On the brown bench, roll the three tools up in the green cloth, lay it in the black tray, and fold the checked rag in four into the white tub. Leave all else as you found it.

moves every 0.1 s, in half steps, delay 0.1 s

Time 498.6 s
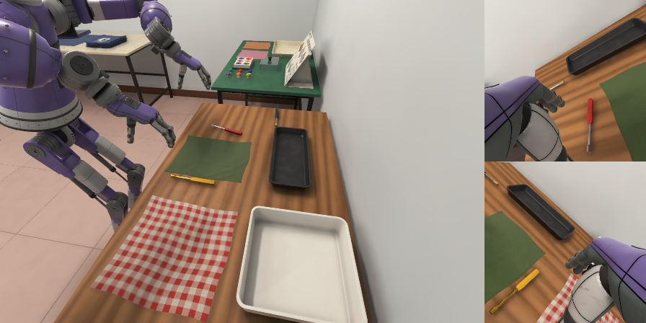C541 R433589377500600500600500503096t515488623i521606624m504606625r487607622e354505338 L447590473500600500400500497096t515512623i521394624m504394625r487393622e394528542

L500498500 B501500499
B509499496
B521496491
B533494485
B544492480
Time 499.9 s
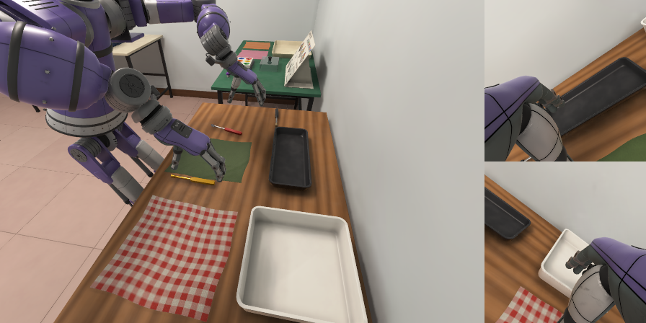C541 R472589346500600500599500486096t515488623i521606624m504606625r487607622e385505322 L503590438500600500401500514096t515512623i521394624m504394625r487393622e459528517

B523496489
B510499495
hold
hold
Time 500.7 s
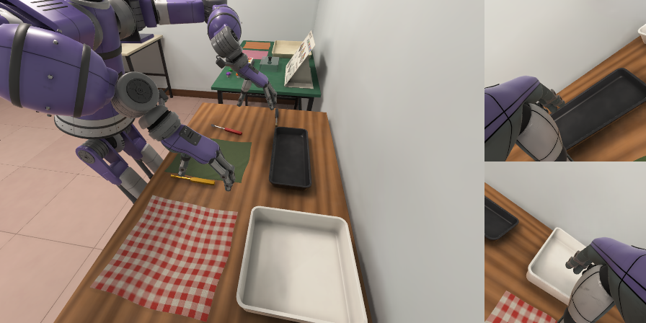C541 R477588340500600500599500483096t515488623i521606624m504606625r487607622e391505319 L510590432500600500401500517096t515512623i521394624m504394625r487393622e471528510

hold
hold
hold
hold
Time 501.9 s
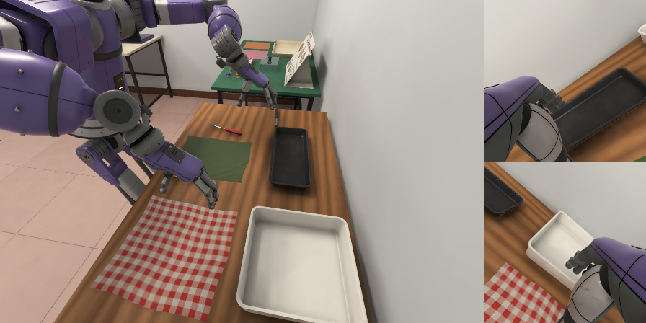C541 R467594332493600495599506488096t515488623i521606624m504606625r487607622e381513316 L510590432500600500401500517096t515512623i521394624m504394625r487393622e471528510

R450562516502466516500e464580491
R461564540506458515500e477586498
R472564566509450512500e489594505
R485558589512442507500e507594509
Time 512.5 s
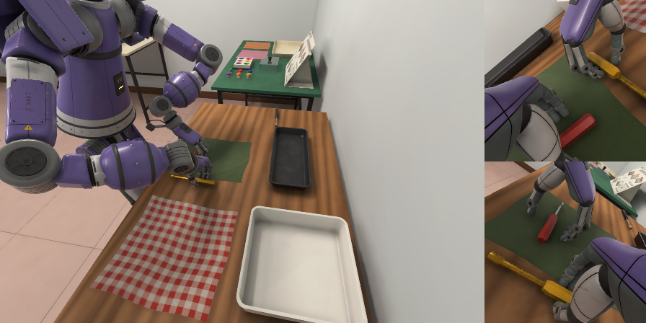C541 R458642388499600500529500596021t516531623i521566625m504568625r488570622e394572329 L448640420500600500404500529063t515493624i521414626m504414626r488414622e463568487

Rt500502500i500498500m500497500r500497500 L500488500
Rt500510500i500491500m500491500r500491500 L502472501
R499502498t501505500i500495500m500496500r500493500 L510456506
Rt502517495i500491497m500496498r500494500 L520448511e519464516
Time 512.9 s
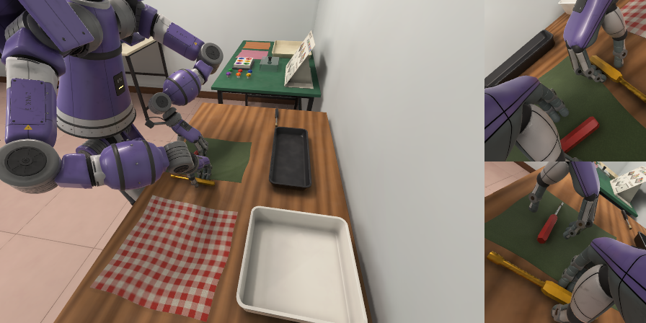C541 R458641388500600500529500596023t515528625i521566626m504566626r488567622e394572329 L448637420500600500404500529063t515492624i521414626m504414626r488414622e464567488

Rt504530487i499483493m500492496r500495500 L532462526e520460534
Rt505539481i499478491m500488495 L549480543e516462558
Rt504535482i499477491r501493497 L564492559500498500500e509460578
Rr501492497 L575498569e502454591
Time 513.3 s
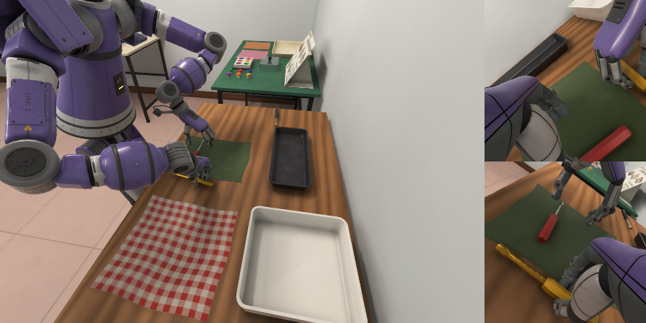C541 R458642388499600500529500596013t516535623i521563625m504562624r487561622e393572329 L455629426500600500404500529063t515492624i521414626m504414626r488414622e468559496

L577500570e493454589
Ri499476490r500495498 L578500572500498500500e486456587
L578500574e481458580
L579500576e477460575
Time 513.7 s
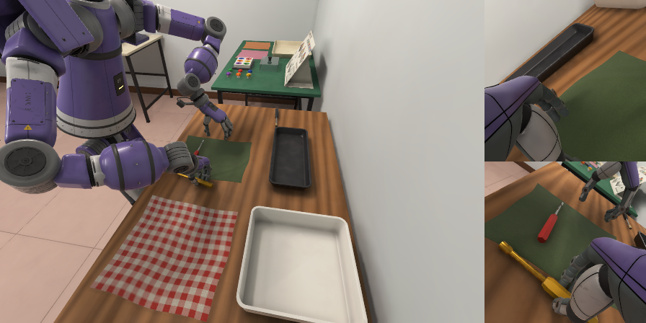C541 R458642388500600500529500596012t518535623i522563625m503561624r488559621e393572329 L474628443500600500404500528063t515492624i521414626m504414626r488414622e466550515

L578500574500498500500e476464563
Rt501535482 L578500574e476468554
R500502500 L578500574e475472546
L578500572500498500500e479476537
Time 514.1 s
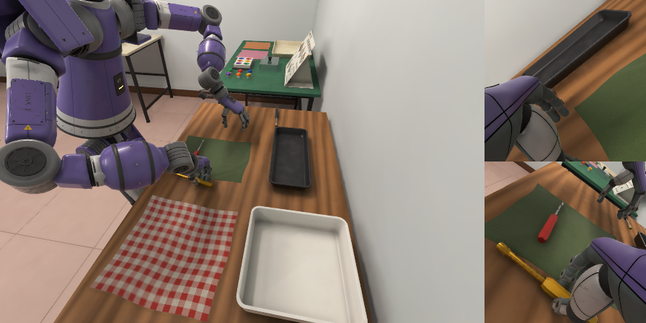C541 R458642388500600500529500596012t518535624i523563625m503561624r487560621e393572329 L489628458500600500404500527063t515492624i521414626m504414626r488414622e461541530

L580498571
L578500572502498499500e479494529
L581500575
Rt500535482 L578502574500498500500
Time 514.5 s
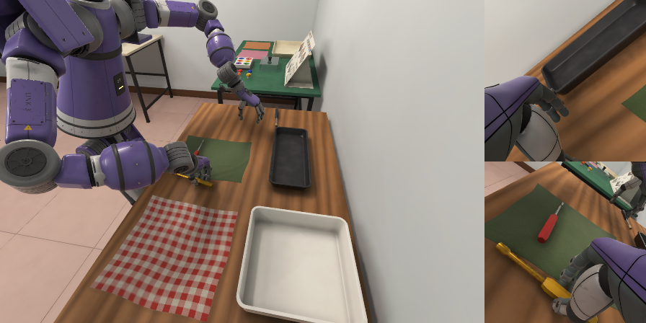C541 R458642388500600500529500596012t518535624i523563625m503561624r487560621e393572329 L508629476500600500403500526063t515492624i521414626m504414626r488414622e456537537

L580500573
L580500573500498500500e501498498
L576500572e505508495
L576500572e506512490
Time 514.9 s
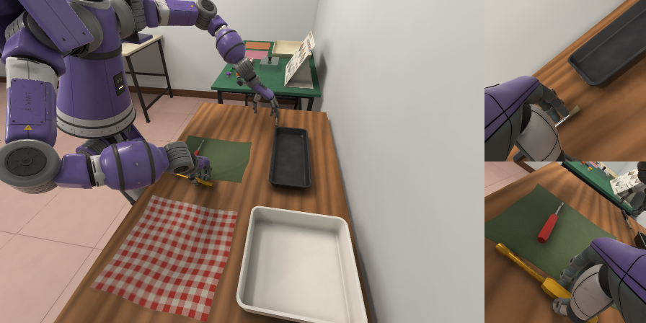C541 R458642388500600500529500596012t517535624i523563625m503561624r487560621e393572329 L523629491499600500403499525063t515492624i521414626m504414626r488414622e456536538

L574500567499498498500e512516482
L565498557e515516477
L547500543
Rt499535482 L528500527
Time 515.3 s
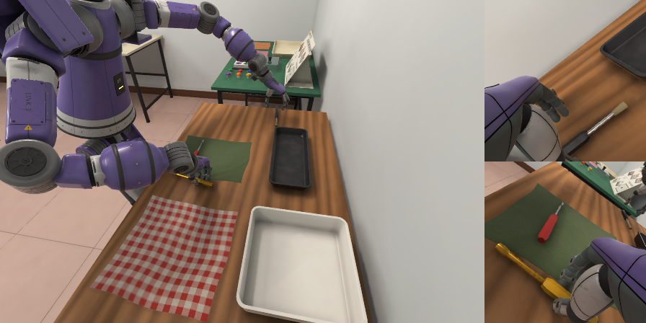C541 R458642388499600500529500596012t517535624i523562625m503561624r487560621e393572329 L540628507500600499403500523063t515492624i521414626m504414626r488414622e458539534

L512502513
L503500503
hold
hold
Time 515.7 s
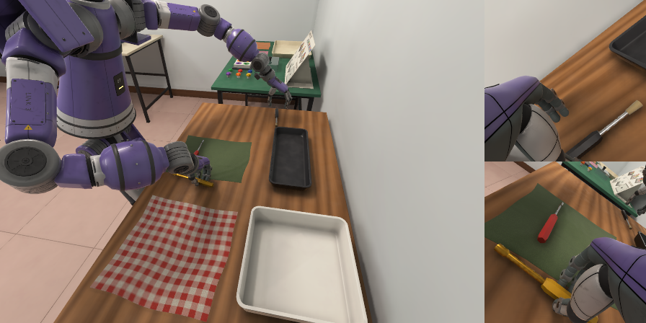C541 R458642388500600500529500596012t517535624i523562625m503562624r487560621e393572329 L543629509500600499403500524063t515492624i521414626m504414626r488414622e459541533

R500488500
R500472500
R503450503500504500500 L500500500
R503438510500512500500
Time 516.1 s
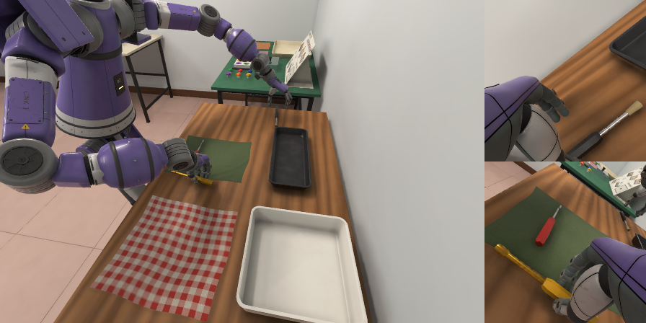C541 R458637388499600500529500596012t517535624i523562625m503562625r487560621e393571328 L543628509500600500403500524063t515492624i521414626m504414626r488414622e459541533

R503458518500522500500
R503484526500530500500
R504498530500534500500
R504500530500536500500
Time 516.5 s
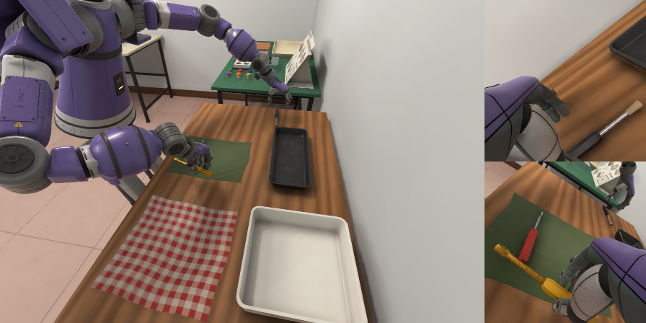C541 R459630392499600499546501589012t516535624i523562625m503562625r487560621e392569327 L543629509500600500403500524063t515492624i521414626m504414626r488414622e459541533

R504500530502536499500
R504502530502538499500
R504502530500538500500
R504502530500536500500
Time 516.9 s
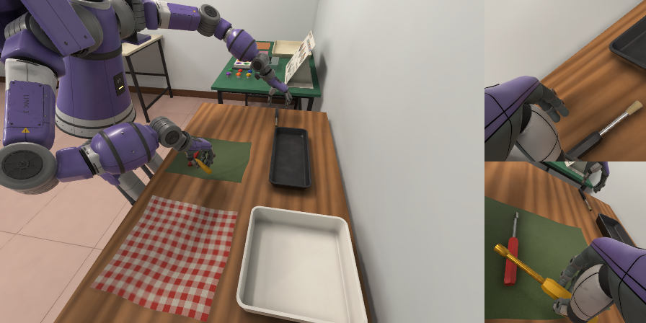C541 R460630399500600500569500573012t516535624i523562625m503562625r487560621e390574330 L543629509500600500403500524063t515492624i521414626m504414626r488414622e459541533

R504500530500536500500
R504500530500536500500t498535482i497476489m501490496r501494498
R504502530499538498500
R504502530498538499500
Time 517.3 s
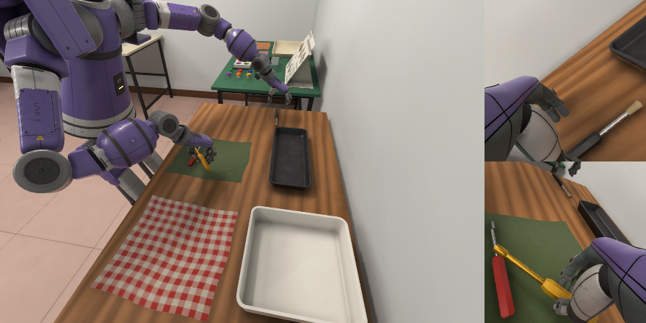C541 R460631405499600500584500554012t516535624i524562625m504562625r487561622e389583337 L543629509500600500403500524063t515492624i521414626m504414626r488414622e459541533

R504502530498536501500
R504502530500536500500
R504502530500536500500t502537481e501536556
R502502531500536500500e504534559
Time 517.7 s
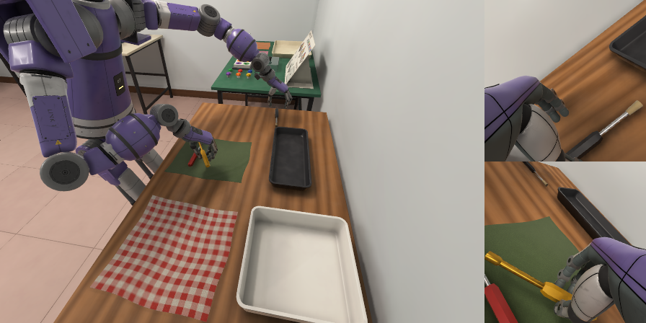C541 R461631411500600500596500528013t513533624i526559624m504562625r488563622e387593349 L543629509500600500403500524063t515492624i521414626m504414626r488414622e459541533

R504502530500536500500
R504506528498534501500t504537481i494479490m501491496
R503524524498528501500
R501542518500520500500
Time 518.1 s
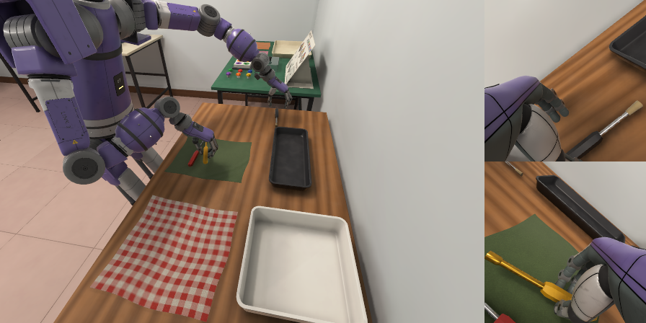C541 R462632419499600500600501498013t513533624i524560624m505562625r488562622e388600363 L543629509500600500403500524063t515492624i521414626m504414626r488414622e459541533

R500542508500510500500i497479491r501492497
R501532502
R500518500
R500506500
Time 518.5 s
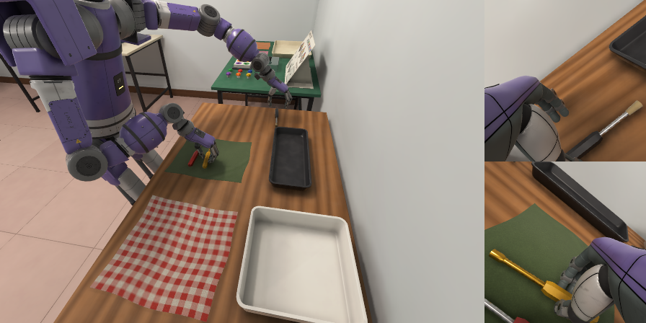C541 R462641420499600500600501492013t514534624i522561625m505562625r488562622e386602368 L543629509500600500403500524063t515492624i521414626m504414626r488414622e459541533

Rt505537481
hold
R500500500499502498500 L500502500t500497500i500501500m500503500r500503500
L500514500500498500500t500491500i500507500m500509500r500508500
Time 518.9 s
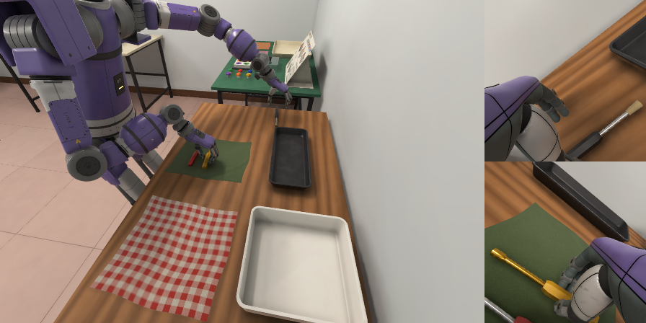C541 R462641420499600500600501491013t514534624i522561625m505562625r488561622e385602368 L543629509500600500403500524063t515492624i521414626m504414626r488414622e459541533

R500500500500504500500 L498528499t500488500i500510500m500512500r500512500
R500500500501506502500 L498544499502498499500t500488500i500511500m500512500r500512500
R500498500500506500500 L499554498500498500500t500490500i500512500m500513500r500512500
R502498499500506500500 L500548500500498500500t500491500i500514500m500513500r500512500
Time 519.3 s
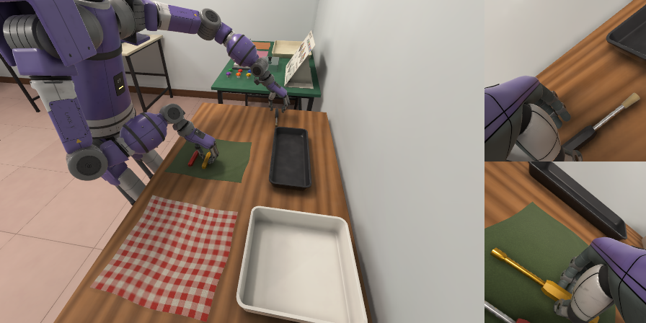C541 R462641420499600500599501488013t515534624i522561625m505562625r488561622e385603370 L542636509500600500402500522039t515480624i521425626m504427626r488427622e460544531

R502500499500506500500 L498534501t500491500i500514500m500513500r500512500
R500500500500506500500 L501516502t500490500i500508499m500506499r500505500
R500500500500506500500 L500506500t500490500i500507499m500505499r500505500
Rt505537481r501494498 L496506501t500491497i499509497m500504498r500507500
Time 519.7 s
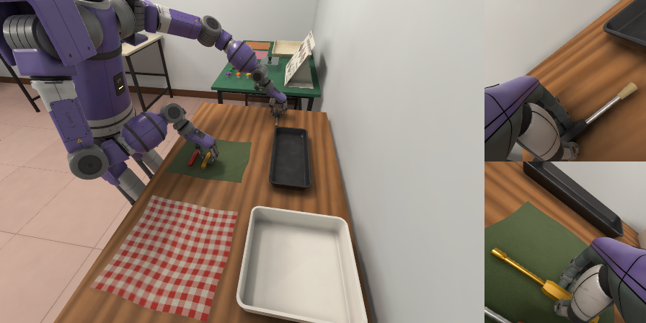C541 R462641420500600500599500483013t515534624i522561625m505562625r488561622e385603371 L543641509500600500402500521017t515471625i521438626m504440626r488438622e460550527

R502500499500504500500 Lt502478490i499516494m500509496
Lt504465482i499523490m501513494
Lt505464482i499523490r501506497
Lt504464483m501512495r501507497
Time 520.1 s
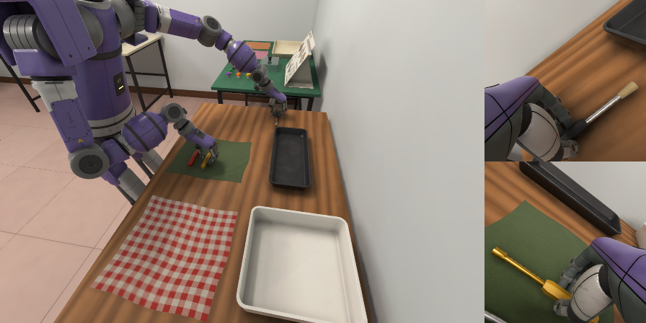C541 R463641420499600500598501481013t515534624i522561625m505561625r488561622e384604372 L543642509500600500402500521013t516469624i523441625m504442625r487443622e460550527

Lt503463482
Lr501506497
hold
Lt502465484i498521491m500509496r500504498
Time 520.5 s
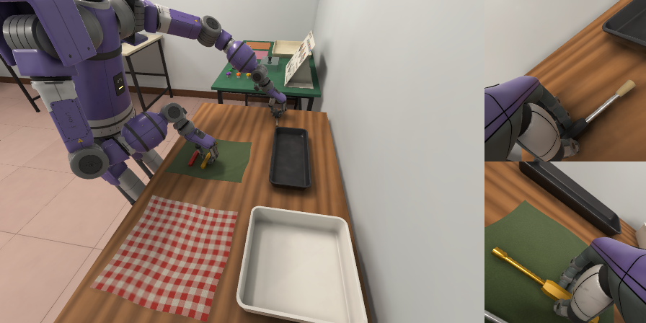C541 R462641420500600500598500481013t515534624i522561625m505561625r488561622e384604372 L542642509500600500402500522012t517469624i522441625m504443625r488445621e460550527

Lt502466484r500503499
Rt506537481 Lt501467485i499520492r500502499
Lt501469486
Lt501469487m501508497r500501500
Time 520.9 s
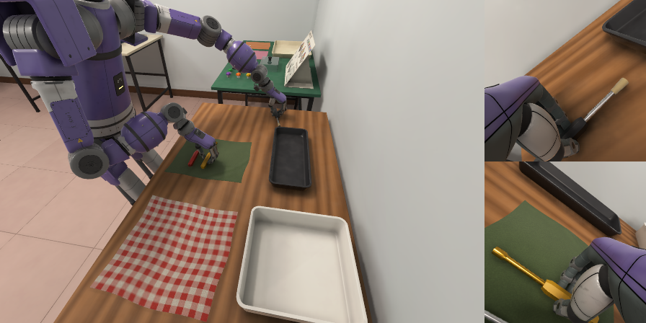C541 R462641420500600500598500481013t515534624i522561625m505561625r488561621e384604372 L542641509500600500402500522012t517469624i518441625m504443624r488447621e460550527

Lt500470487i500519492r500501500
Rt503528487i498482492m500494497r500497499 L498502499t500472488i500518493m501507497
Rt501510497i499494498m500498499r500499500 L499492498t500473489i500517493
R501498502t500499500i500501500m500501500r500501500 L499478498
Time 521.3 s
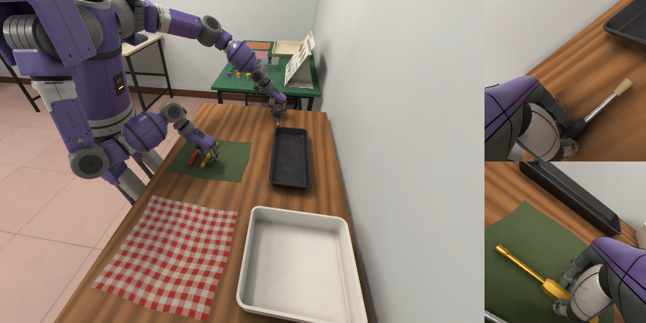C541 R463641420500600500598500481013t517534624i521562625m505561624r488560621e385604372 L542641509500600500402500521013t516469624i521441625m504443625r487445621e460550528

R500496500t500498500m500501500r500502500 L497456497t500474490i499517494r501503499e501454518
R500494500t500498500i501501500m500502500r500503500 L490442492e495448528
R500490500t500499500i500502500m500503500r500503500 L474450480t500473489e483460536
R500482500t500494500i500506500m500506500r500507500 L457468464t500473490
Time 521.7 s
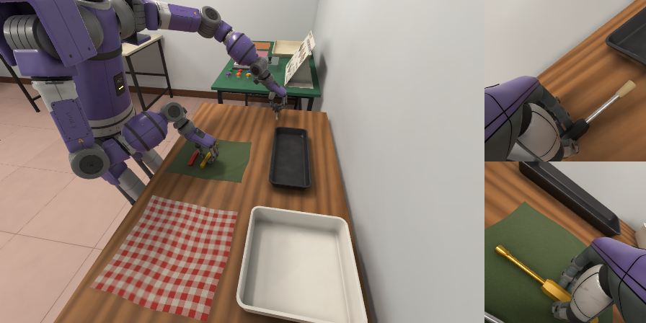C541 R463640420500600500598500481018t517531624i522564625m505563625r488562621e385604372 L541632508500600500402500521013t516470624i522441626m505442625r488444622e460542532

R499470498t499488500i500511500m500511500r500511500e511498495 L440488448500502500500
R496458495t499484500i500515500m500515500r500512500 L430500441t500474490i498515493
R477466485t499485500i499513500m499514501r500513500 L424502436498502501500
R458482476r499511500 L423502432t500475490i498514494m500507497
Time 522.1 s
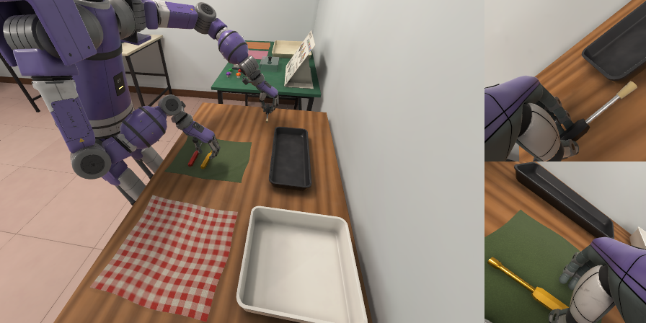C541 R462633419500600500598500481044t516518624i522577625m505576625r488574621e386603371 L527629496500600500403500522013t516470624i521441625m505443625r488444622e454540539

R437496466 L421502431500502500500t501472489i499516494
R421502455 L421502431501504502500t501468486i499519493m500509496r500504498
R419504454e425468438 L421502431t502467485i500520492m500509495e499512496
R429504459e437464443 L424504434500502500500e506514490
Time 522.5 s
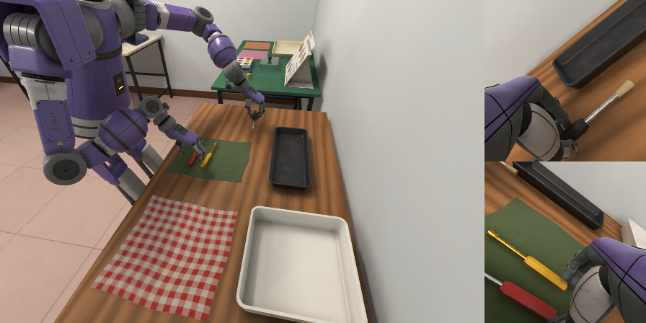C541 R447632411500600500598500481056t515511624i521582625m504582626r487583621e374600363 L510629481500600500403500524013t516469624i520441626m504443625r488445621e451544542

R446504471e452470459 L421506432500502500500t501469487m501509496e508520485
R468502482e470478475 L421504431500504500500t501470487i497518492
R485500492e489490489 L421502431t501470488i497517493m501508497
L421504431499502502500t501472489i497516494r501504499
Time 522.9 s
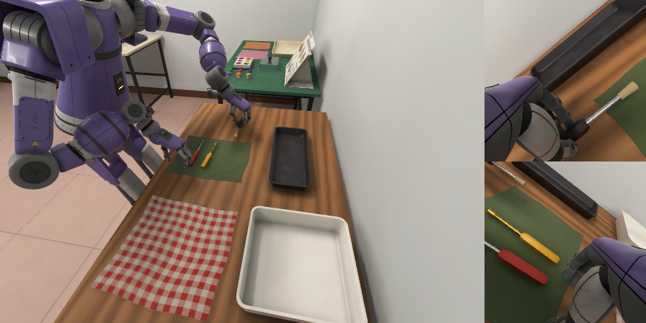C541 R438632405500600500598500481056t515511624i521582625m504583626r487583621e364594353 L495630467501600500403501526013t516470624i523442625m504443625r487444621e452548539

L421504432499502502500t500473490i499515494m500507497r501503499
L423502432500502500500t500474490
L423504432500504500500t500476491i499515494e521540442
L421504432i499514495e519540435
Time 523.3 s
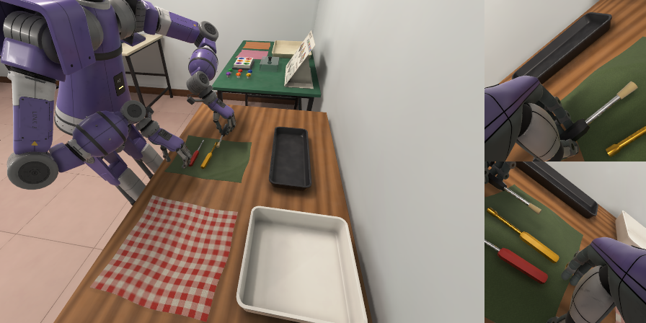C541 R437632405500600500598500481056t515511624i521582625m504583626r487583621e363593353 L476631450500600500404500527013t515470624i522441626m504442625r488444622e456556531

L429506439e514542436
L438512447501502502500t501474490i498514494e506542438
L454530461e497540453
L470544475e490536465
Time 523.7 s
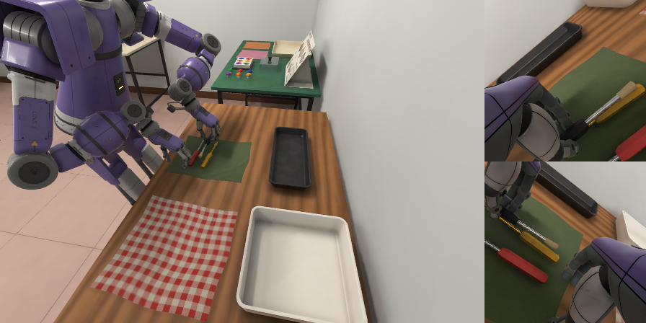C541 R437632405500600500598500481056t515511624i521582625m504583626r487583621e363593353 L463632439500600500404500529013t515470624i522441626m504442625r488444622e459565517

L484542488t501473489i500516493
L495530495t501471488i500518493m501508496r500504498
L500516500t501470488m501509496
Lt502469487
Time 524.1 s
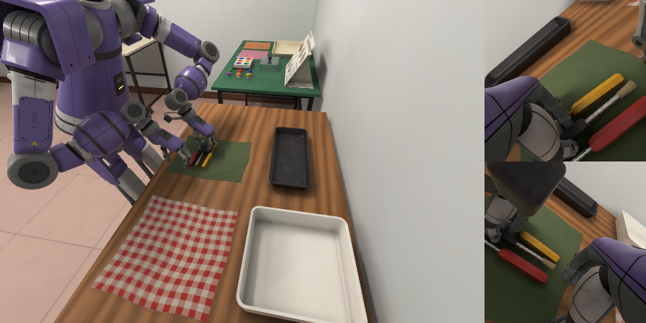C541 R437632405500600500598500481056t515511624i521582625m504583626r487583621e363593353 L459641435500600500404500529013t515470624i522441625m504442625r488444621e457571512

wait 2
Lt501471488
Lt500485495i499509497m500504498r500502499
Lt500499500i500500501m500501500r500500501
Lt500501500i500499500m500499500r500499500
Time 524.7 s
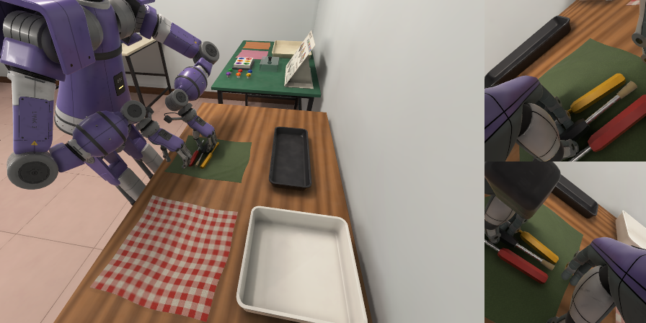C541 R437632405500600500598500481056t515511624i521582625m504583626r487583621e363593353 L459641435500600500404500529013t516470624i522441625m505442625r488444621e457571512

L500498500t500501500i500498500m500498500r500498500
Lt500501499i500498499m500498499r500497499
Lt500502500i500497500m500497500r500497500
Lt500504500i500494500m500493500r500491500
